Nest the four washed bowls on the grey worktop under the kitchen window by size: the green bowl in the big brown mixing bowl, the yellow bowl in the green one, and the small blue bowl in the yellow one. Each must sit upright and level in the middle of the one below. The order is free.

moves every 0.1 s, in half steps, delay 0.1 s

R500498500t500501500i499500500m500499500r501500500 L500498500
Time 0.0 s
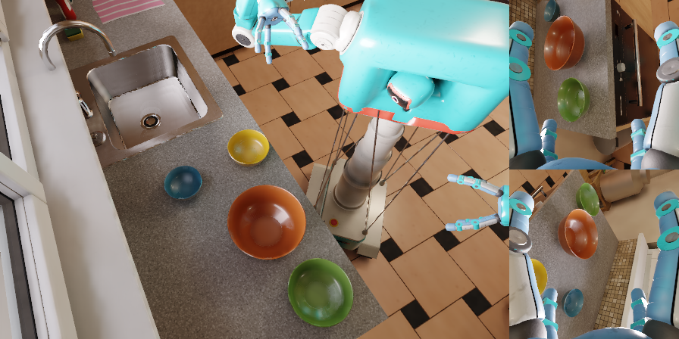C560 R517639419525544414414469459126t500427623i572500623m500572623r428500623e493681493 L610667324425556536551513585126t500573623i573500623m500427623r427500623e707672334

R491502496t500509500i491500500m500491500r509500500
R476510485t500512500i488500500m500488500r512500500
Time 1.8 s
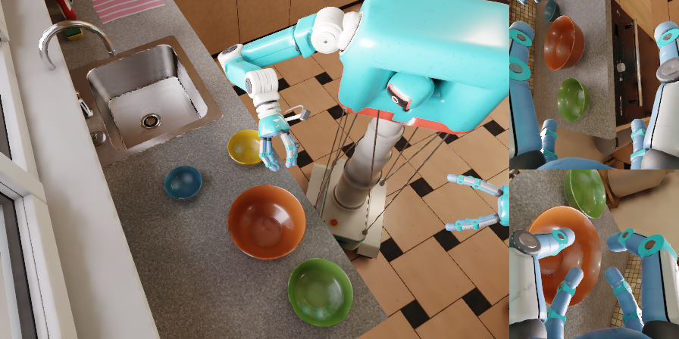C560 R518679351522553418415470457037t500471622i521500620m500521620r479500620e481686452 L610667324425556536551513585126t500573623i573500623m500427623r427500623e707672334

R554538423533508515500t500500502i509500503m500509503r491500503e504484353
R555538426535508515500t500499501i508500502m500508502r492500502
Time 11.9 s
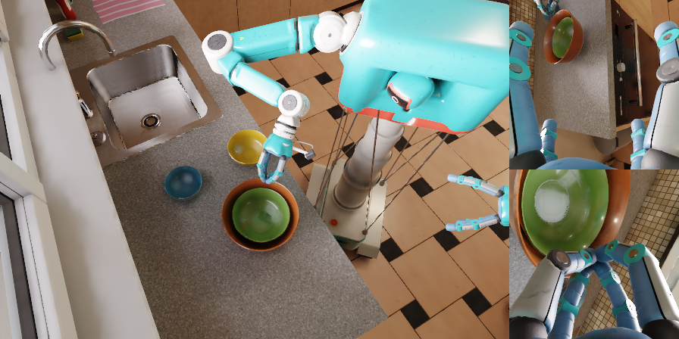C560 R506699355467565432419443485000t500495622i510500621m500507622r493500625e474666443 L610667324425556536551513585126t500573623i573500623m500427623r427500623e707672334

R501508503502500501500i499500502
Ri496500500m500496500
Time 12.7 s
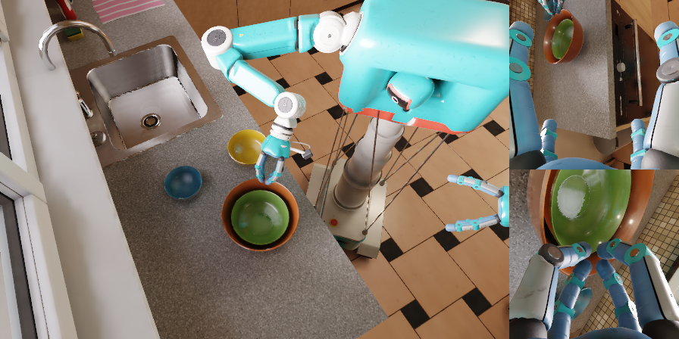C560 R504700360472571435421445474025t500480624i519500623m500519623r480500624e472653452 L610667324425556536551513585126t500573623i573500623m500427623r427500623e707672334

R478490569520476494500r494500499e517378580
R479494563519478495500
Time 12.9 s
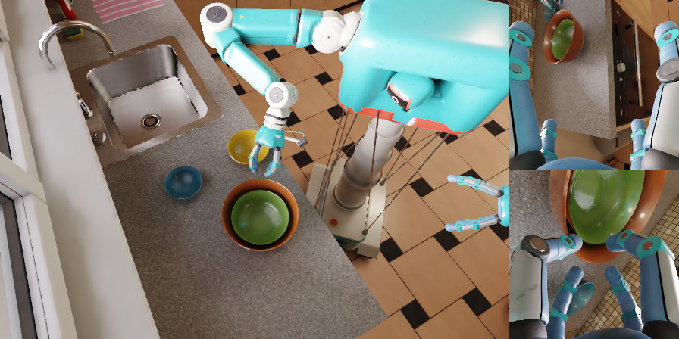C560 R502699369479576439423449462041t500473623i527500623m500527623r472500624e474639462 L610667324425556536551513585126t500573623i573500623m500427623r427500623e707672334

R481498564521478496500
R480498570523476497500
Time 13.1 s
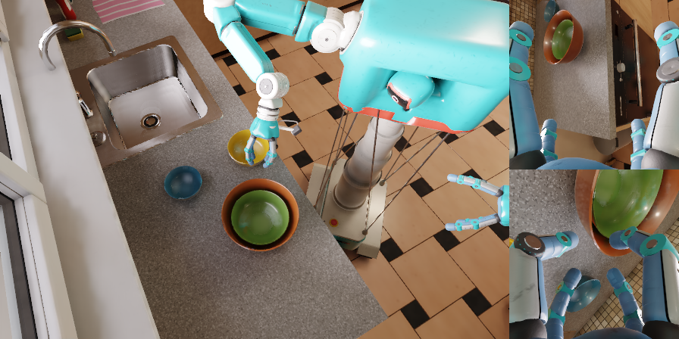C560 R500699375486581443426453452045t500471623i529500623m500529623r471500623e480621465 L610667324426556536551513585126t500573623i573500623m500427623r427500623e707672334

R480498565519478495500
R483498554515482496500
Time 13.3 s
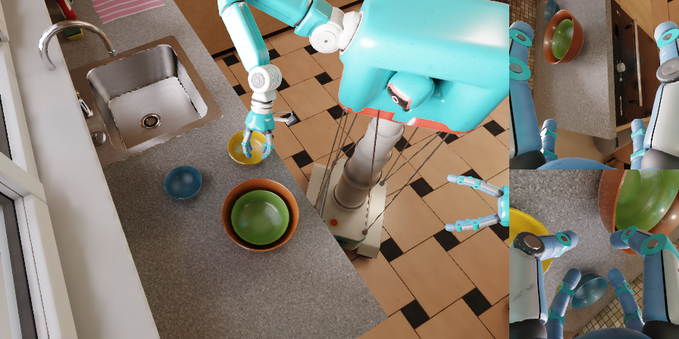C560 R498699383491586450430459442045t500471623i529500623m500529623r471500623e488605464 L610667324425556536551513585126t500573623i573500623m500427623r427500623e707672334

R486500546515484496500e554434478
R488500543514484498500e544452480
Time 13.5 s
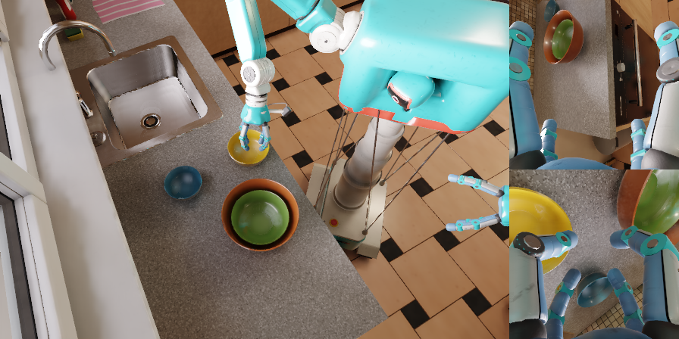C560 R497700389496589454433463435045t500471623i529500623m500529623r471500623e494598462 L610667324425556536551513585126t500573623i573500623m500427623r427500623e707672334

R488500543512484499500e519484511
R487504549514482498500e494516543
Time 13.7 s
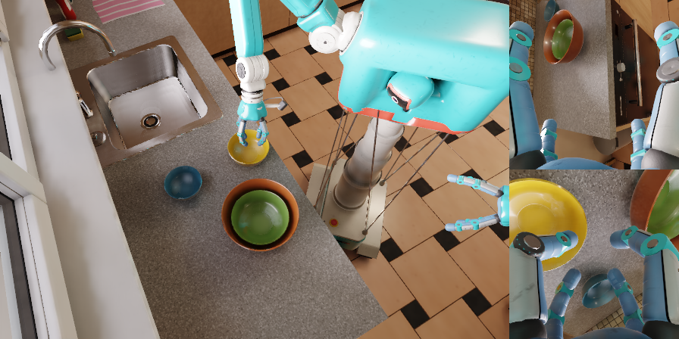C560 R495700393499591458437467430045t500471623i529500623m500529623r471500623e497595462 L610667324425556536551513585126t500573623i573500623m500427623r427500623e707672334

R487508553516480494500
R485510563516480494500
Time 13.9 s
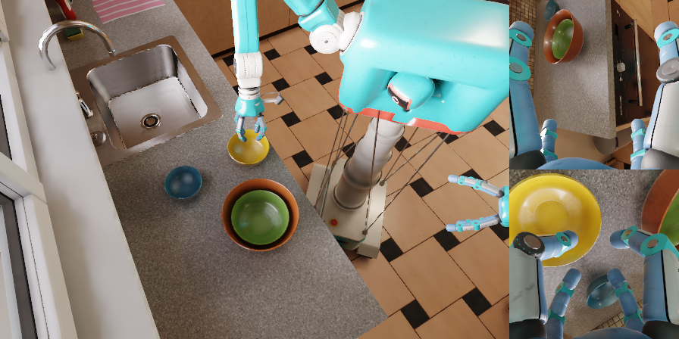C560 R493701400503593464442473423045t500471623i529500623m500529623r471500623e496598468 L610667324425556536551513585126t500573623i573500623m500427623r427500623e707672334

R483514573515482496500e501522553
R481524579511488500500e504522554
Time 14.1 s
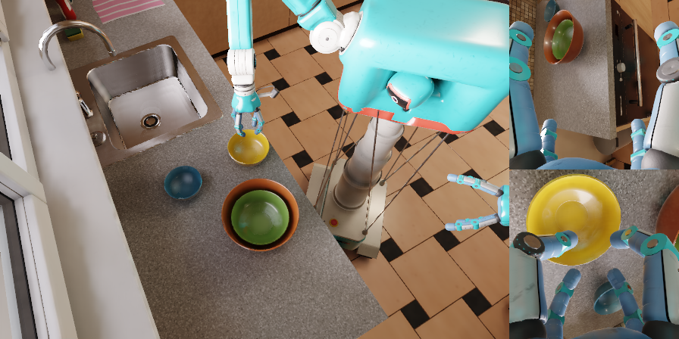C560 R491702406506595469446477419045t500471623i529500623m500529623r471500623e496600474 L610667324425556536551513585126t500573623i573500623m500427623r427500623e707672334

R480534576504496500500e505522548
R487534555e498522530
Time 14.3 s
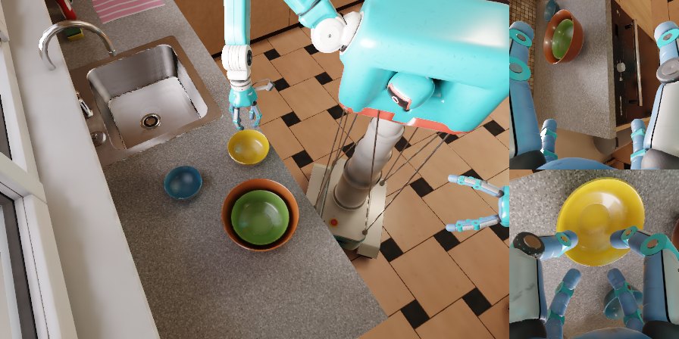C560 R489705415507596471449479417045t500471623i529500623m500529623r471500623e497603480 L610667324425556536551513585126t500573623i573500623m500427623r427500623e707672334

R492530527e490516507
R498520510
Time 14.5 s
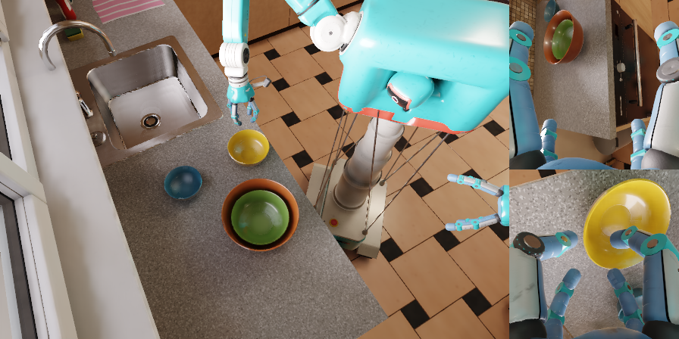C560 R488709419508595471448479417045t500471623i529500623m500529623r471500623e496605481 L610667324425556536551513585126t500573623i573500623m500427623r427500623e707672334

hold
hold
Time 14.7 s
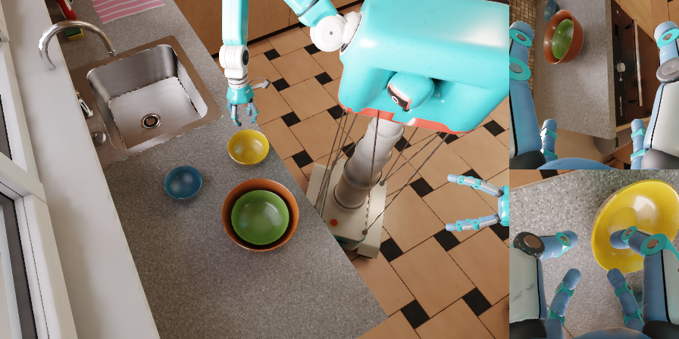C560 R488711420508596472448479417045t500471623i529500623m500529623r471500623e495605480 L610667324425556536551513585126t500573623i573500623m500427623r427500623e707672334

hold
R499512497t500505500i495500500m500494500r505500500
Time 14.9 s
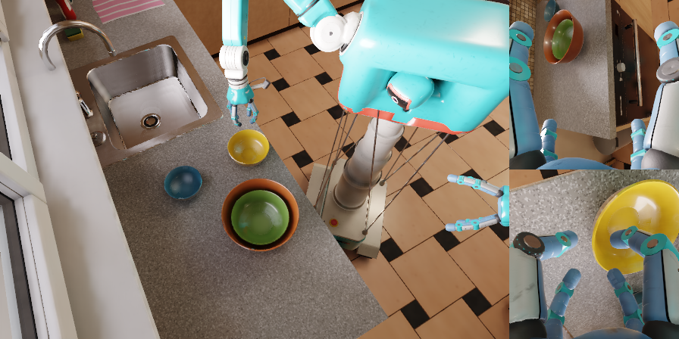C560 R488711420508596472448479417045t500471623i529500623m500529623r471500623e495605480 L610667324425556536551513585126t500573623i573500623m500427623r427500623e707672334

R497528492
R495542487t500505500i495500500r505500500
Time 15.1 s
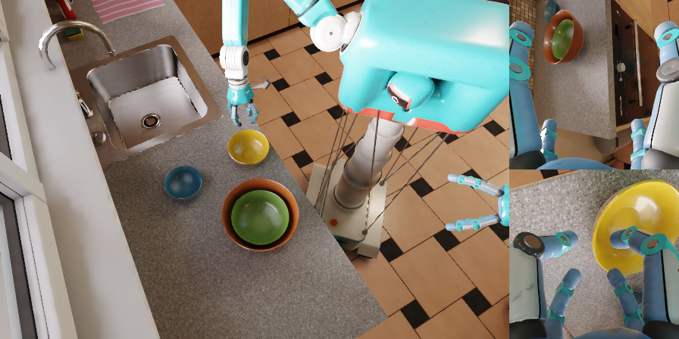C560 R488713419508596472448480417041t500473623i527500623m500527623r472500623e493607478 L610667324425556536551513585126t500573623i573500623m500427623r427500623e707672334

R496548485499502502500t500505500i495500500m500494500r506500500
R499542487t500505500i495500500m500494500r506500500
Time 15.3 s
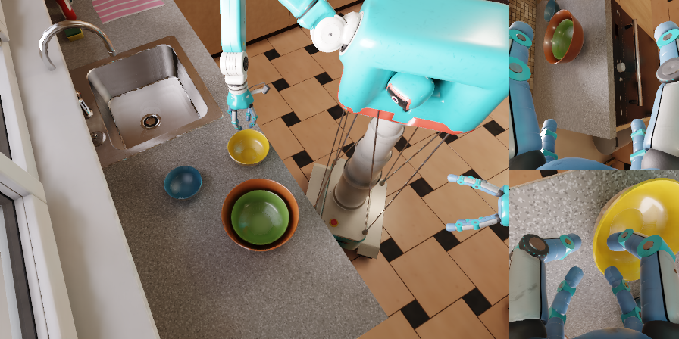C560 R487718418508596472448480417035t500476623i524500623m500524623r475500623e488611475 L610667324425556536551513585126t500573623i573500623m500427623r427500623e707672334

R501530492t500505500i495500500m500494500r506500500
R500514496t500505500i495500500m500494500r506500500
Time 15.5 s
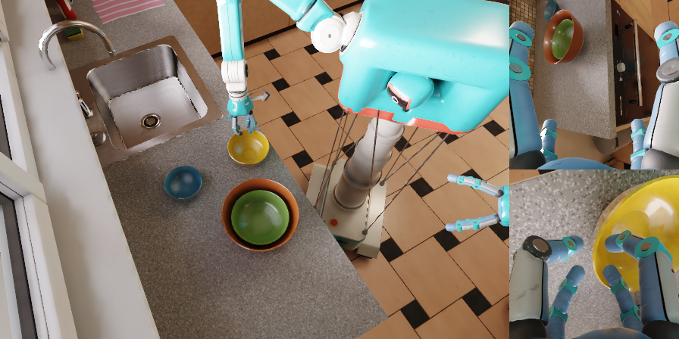C560 R487723416507596471448479417028t500479623i522500623m500520624r479500623e486614473 L610667324425556536551513585126t500573623i573500623m500427623r427500623e707672334

R500502500t500505500i495500500m500494500r506500500
Rt500505500i495500500m500494500r506500500
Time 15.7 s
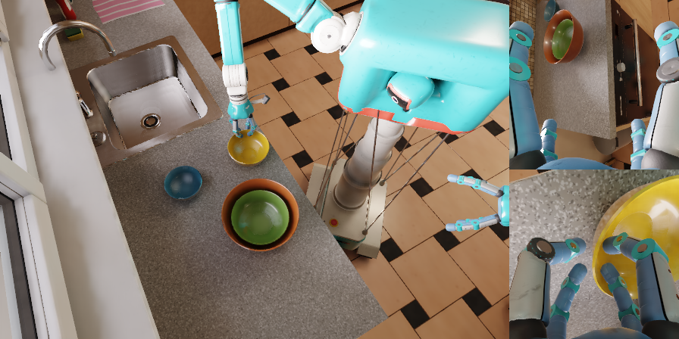C560 R487724416507596471448479417020t500483623i518500623m500516624r483500624e485614473 L610667324425556536551513585126t500573623i573500623m500427623r427500623e707672334

Rt500505500i495500500m500494500r506500500
Rt500505500i495500500m500493499r506500499
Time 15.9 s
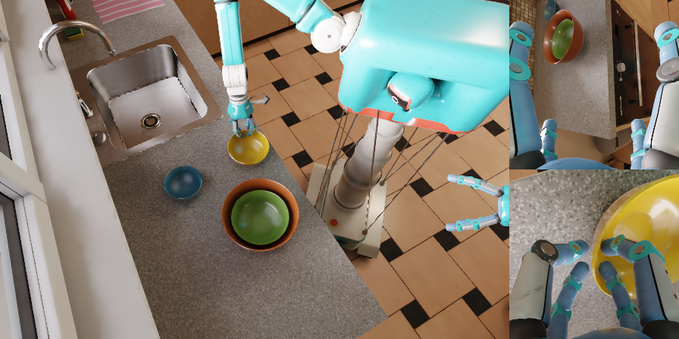C560 R487724416507596471448479417016t500485623i516500623m500514624r485500624e485614473 L610667324425556536551513585126t500573623i573500623m500427623r427500623e707672334

Rt500505500i494500500m500493499r506500500
Rt500505500i494500500m500493499r506500500
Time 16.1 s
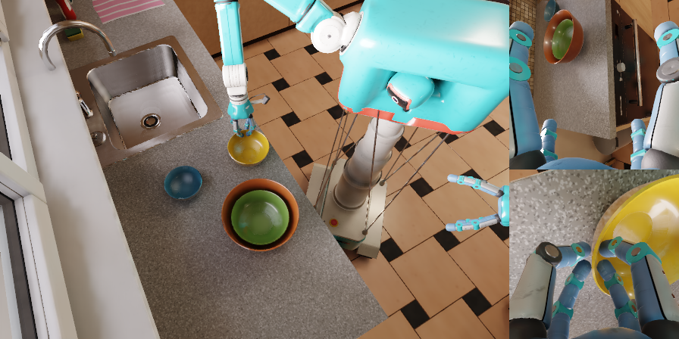C560 R487724416507596471448479417011t500488623i514500624m500512624r488500623e485614473 L610667324425556536551513585126t500573623i573500623m500427623r427500623e707672334

Rt500505500i499500499m500493499r501500500
Rt500505500m500492499r500500499
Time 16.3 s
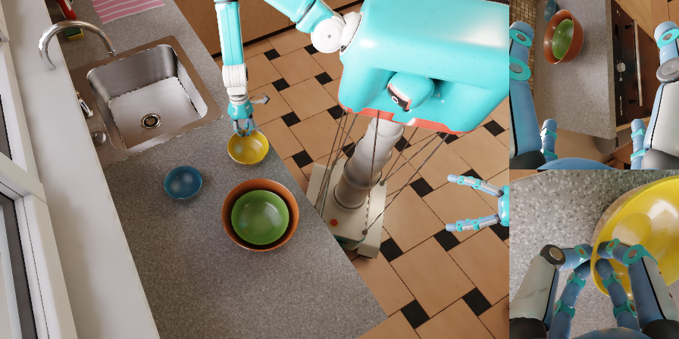C560 R487724416507596471448479417007t500490623i513500624m500510625r489500625e485614473 L610667324425556536551513585126t500573623i573500623m500427623r427500623e707672334

Rt500508495i485500492m500485491r515500491
Rt500516489i473500483m500474481r527500482
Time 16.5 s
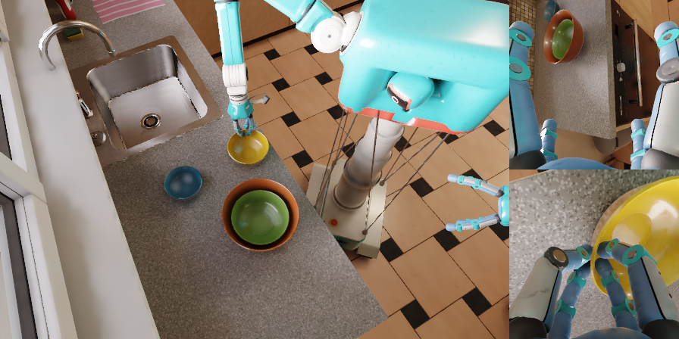C560 R487724416507596471448479417005t500491624i513500623m500509626r489500624e485614473 L610667324425556536551513585126t500573623i573500623m500427623r427500623e707672334

Rt500522482i466500474m500467470r534500472
Rt500521484i470500477m500469473r533500474
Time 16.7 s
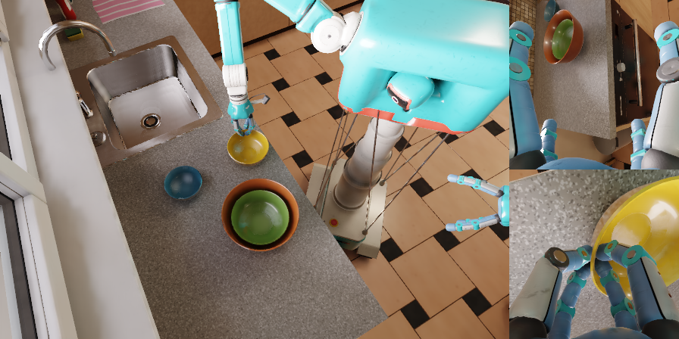C560 R487724416507596471448479417001t500492623i510500622m500507624r491500623e485614473 L610667324425556536551513585126t500573623i573500623m500427623r427500623e707672334

hold
hold
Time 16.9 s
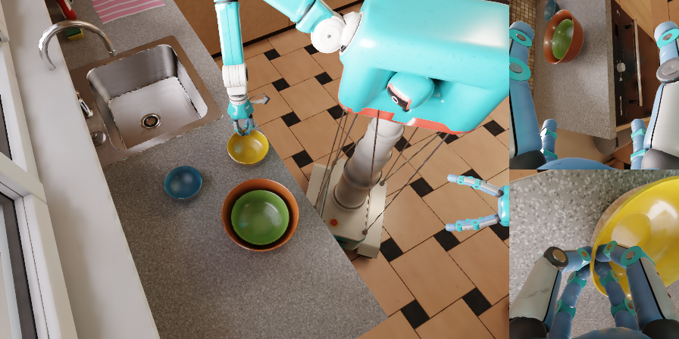C560 R487724416507595471448479417001t500493622i509500622m500507623r491500623e485614473 L610667324425556536551513585126t500573623i573500623m500427623r427500623e707672334

R499488502
R500478500
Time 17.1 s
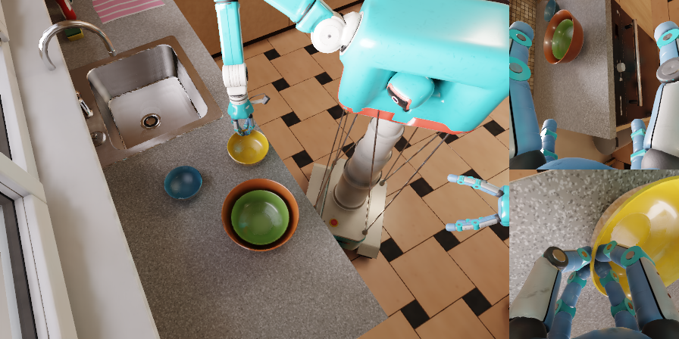C560 R487724416507595471448479417001t500493622i509500622m500507623r491500623e486614473 L610667324425556536551513585126t500573623i573500623m500427623r427500623e707672334

R503464499
R503452497
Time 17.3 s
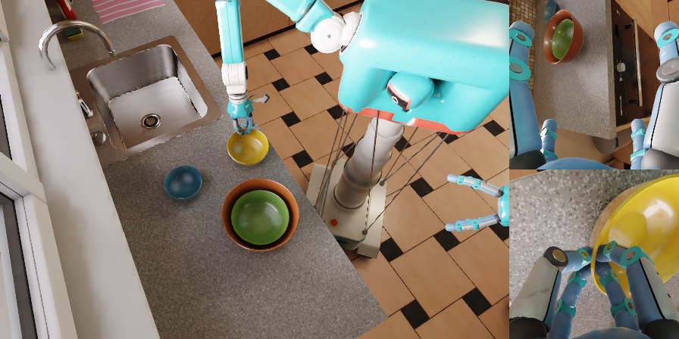C560 R487721416507596471448479417000t500493622i509500622m500507623r491500623e487611474 L610667324425556536551513585126t500573623i573500623m500427623r427500623e707672334

R503432488
R507416479
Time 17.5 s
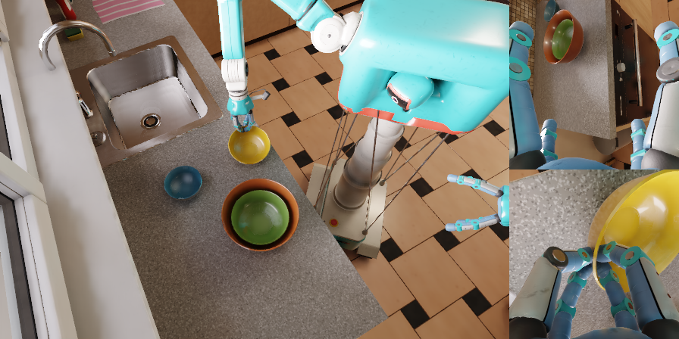C560 R487716415507596472448479417000t500493622i509500622m500507623r491500623e491608476 L610667324425556536551513585126t500573623i573500623m500427623r427500623e707672334

R511410465500508500500
R514412454500518500500
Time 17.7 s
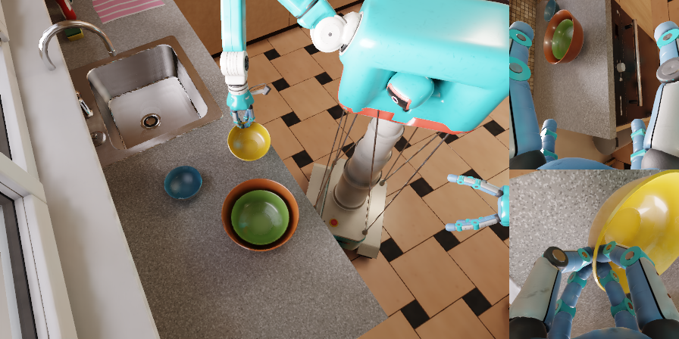C560 R488706412506596472447479418000t500493622i509500622m500507623r491500623e495604479 L610667324425556536551513585126t500573623i573500623m500427623r427500623e707672334

R518422440500522500500
R523432429500524500500i472500478m499469473
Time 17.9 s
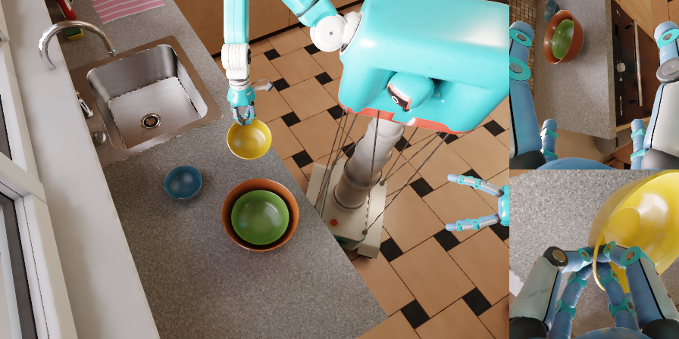C560 R490697407504596472441480422000t500493622i509500622m500507623r491500623e496603479 L610667324425556536551513585126t500573623i573500623m500427623r427500623e707672334

R525446419500526500500
R527456414500526500500
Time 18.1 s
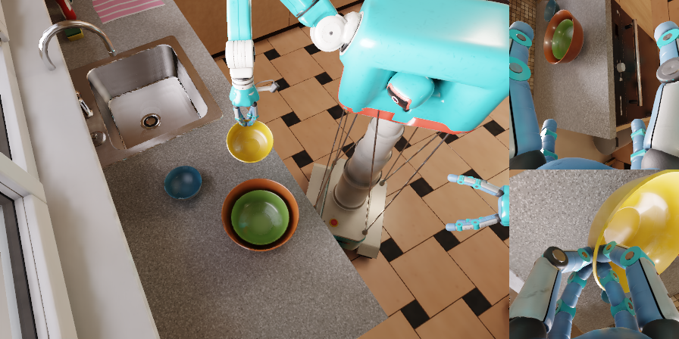C560 R492691398501596473434480428000t500493622i509500622m500507623r491500623e492606475 L610667324425556536551513585126t500573623i573500623m500427623r427500623e707672334

R529470410500524500500
R527478409497524501500
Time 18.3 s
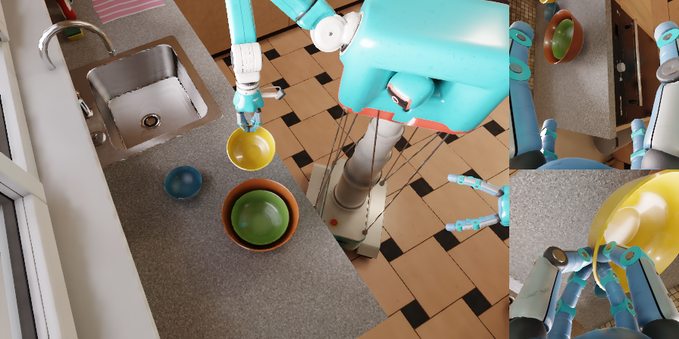C560 R495687389499596473427481434000t500493622i509500622m500507623r491500623e483615468 L610667324425556536551513585126t500573623i573500623m500427623r427500623e707672334

R528488407497526501500i472499479m499469473e427642398
R531496404497526501500m499469473e453628374
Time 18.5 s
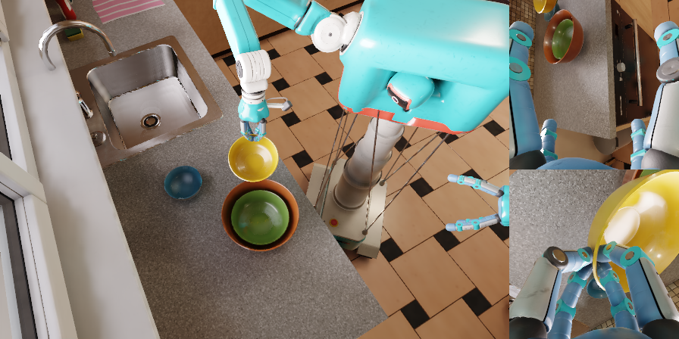C560 R498685376496596473420481443000t500493622i509500622m500507623r491500623e475631458 L610667324425556536551513585126t500573623i573500623m500427623r427500623e707672334

R536506402499524502500i472499479m499469473e479604364
R534516408499524502500t499520485i472499479m498469473e501580374
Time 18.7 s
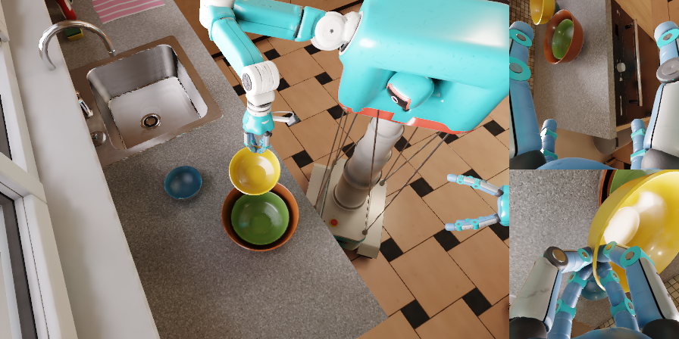C560 R502686365493596474415481451000t500493622i509500622m500507623r491500623e472643443 L610667324425556536551513585126t500573623i573500623m500427623r427500623e707672334

R530526422499522502500t499520485i472499479m498469472e513556396
R525532439500518500500t499520485i472499479m498469472
